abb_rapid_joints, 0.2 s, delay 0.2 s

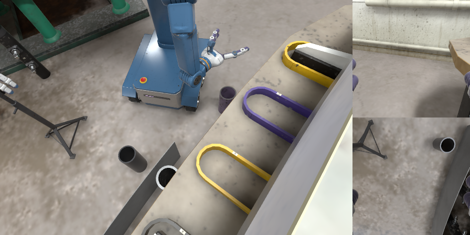R joints 115 5 52 -2 -62 -89, 689 -275 826, 0 0 -100, 8 100 0, 126, tips 0 -75 146, 12 74 147, -12 74 147. L joints 74 8 70 142 90 86, 231 408 637, -86 52 -2, 52 86 0, 126, tips 0 75 145, 12 -74 147, -12 -74 147. Torso joints 621. Camera 899 436 1259, -41 -23 -88, -25 96 -13
T_ROB_R: MoveAbsJ [115.1,5.4,52.2,-2.3,-61.7,-89.0], vmax, fine, tool0;
T_ROB_R: g_MoveTo 126.1;
T_ROB_R: Set_thumb [0.0,-74.9,145.6];
T_ROB_R: Set_index [11.5,73.6,146.7];
T_ROB_R: Set_middle [-11.5,73.6,146.7];
T_ROB_L: MoveAbsJ [73.6,7.8,69.7,141.6,89.7,86.3], vmax, fine, tool0;
T_ROB_L: g_MoveTo 126.1;
T_ROB_L: Set_thumb [0.0,75.1,145.5];
T_ROB_L: Set_index [11.5,-74.0,146.6];
T_ROB_L: Set_middle [-11.5,-74.0,146.6];
Set_torso [621.4];

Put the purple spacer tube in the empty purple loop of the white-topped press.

T_ROB_R: MoveAbsJ [115.0,5.3,52.2,-2.3,-61.8,-89.0], vmax, fine, tool0;
T_ROB_L: MoveAbsJ [72.1,8.0,67.9,142.5,90.7,85.9], vmax, fine, tool0;
